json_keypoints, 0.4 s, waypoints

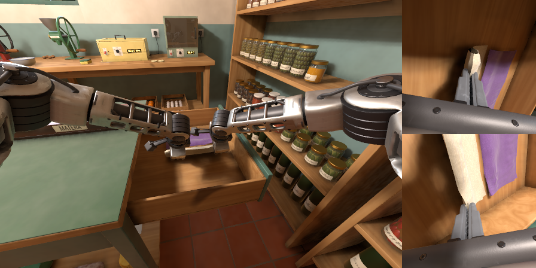R 604 -35 715, 53 3 -85, 83 20 52, 2. L 563 129 714, 48 23 -85, 83 21 52, 2. Base. Head 3 36. Camera 128 4 1113, 81 4 -58, 5 -100 0
{"right": {"points": [541.3, -37.9, 816.6, 595.3, -36.8, 708.9, 613.5, -32.4, 720.3]}, "left": {"points": [506.0, 101.5, 816.2, 572.4, 130.9, 720.1, 554.3, 126.4, 708.7]}, "base": [0.0, 0.0, 0.000], "head": [0.050, 0.620]}

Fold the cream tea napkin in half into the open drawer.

{"right": {"points": [523.8, -41.8, 797.4, 573.5, -42.4, 687.7, 590.5, -38.2, 697.2]}, "left": {"points": [488.9, 97.4, 797.0, 549.0, 125.7, 696.5, 532.0, 121.4, 687.1]}}
